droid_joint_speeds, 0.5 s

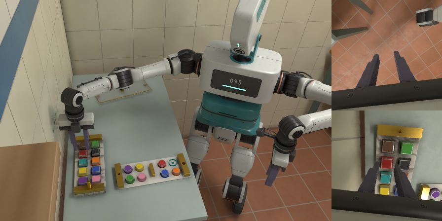R joints 75 53 -48 52 64 -107 -35, 528 -540 67, 0 0 -100, -44 90 0, 38. L joints 118 44 -110 103 -71 86 -37, 449 210 113, 0 0 -100, -100 3 0, 38. Torso joints 278. Base. Camera 1256 33 1014, -73 -22 -64, -32 94 5

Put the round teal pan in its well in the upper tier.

[0.03, 0.04, 0.10, 0.05, -0.05, -0.13, 0.67, 0.66, 0.00, 0.00, 0.00, 0.00, 0.00, 0.00, 0.00, 0.70, 0.000, 0.000, 0.000, 0.000]
